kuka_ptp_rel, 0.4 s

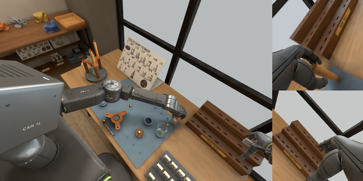R joints 131 80 -118 98 -93 66 -162, 519 -443 335, 0 0 -100, 100 0 0, 81, tips 13 -10 103, 18 89 104, 3 90 105, -11 90 102, -24 88 86. L joints 75 -10 -89 51 58 -51 32, 588 -185 114, 0 0 -100, -79 61 1, 33, tips 13 -17 104, 20 -62 106, 5 -62 105, -9 -34 56, -18 -33 50. Torso joints 750. Base. Camera 141 -205 820, 48 39 -78, 66 -75 3

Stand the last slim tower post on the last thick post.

L: GRIP(20.0)
L: SET_thumb({thumb_x 0.1, thumb_y -4.6, thumb_z 0.0})
L: SET_index({index_x 0.0, index_y 6.1, index_z -0.2})
L: SET_middle({middle_x 0.0, middle_y 6.9, middle_z 0.0})
